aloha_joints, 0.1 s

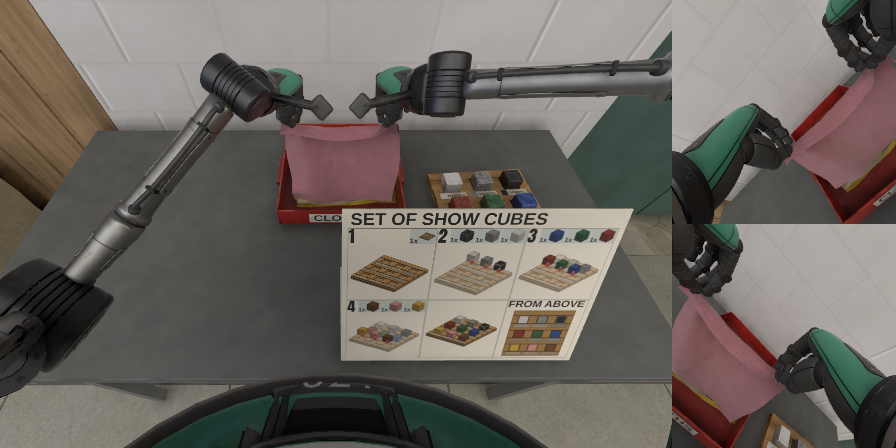R joints 97 40 -113 102 33 -46 76, 586 -94 250, 30 -1 -95, 92 26 29, 0, tips 15 39 124, 21 52 126, 5 52 125, -13 47 122, -27 49 109. L joints 37 22 -37 101 13 -69 26, 584 82 249, 30 1 -95, -92 25 -29, 0, tips 15 -42 123, 21 -54 125, 4 -53 124, -12 -50 122, -28 -52 109. Torso joints 392. Base. Head 0 54. Camera 79 0 620, 58 0 -82, 0 -100 0
[0.640, 0.393, -0.644, 1.770, 0.228, -1.198, 0.460, 0.00, 0.015, -0.042, 0.123, 0.021, -0.054, 0.125, 0.004, -0.053, 0.124, -0.012, -0.050, 0.122, -0.028, -0.052, 0.109, 1.701, 0.702, -1.966, 1.772, 0.582, -0.809, 1.331, 0.00, 0.015, 0.039, 0.124, 0.021, 0.052, 0.126, 0.005, 0.052, 0.125, -0.013, 0.047, 0.122, -0.027, 0.049, 0.109, 0.392, 0.000, 0.000, 0.000, -0.001, 0.942]

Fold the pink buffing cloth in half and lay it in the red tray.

[0.662, 0.366, -0.652, 1.674, 0.226, -1.135, 0.442, 0.00, 0.015, -0.045, 0.122, 0.020, -0.051, 0.124, 0.004, -0.054, 0.124, -0.012, -0.049, 0.122, -0.028, -0.052, 0.109, 1.665, 0.663, -1.964, 1.679, 0.576, -0.762, 1.319, 0.00, 0.015, 0.045, 0.122, 0.021, 0.046, 0.124, 0.005, 0.050, 0.124, -0.013, 0.048, 0.122, -0.027, 0.049, 0.109, 0.391, 0.000, 0.000, 0.000, -0.004, 0.940]
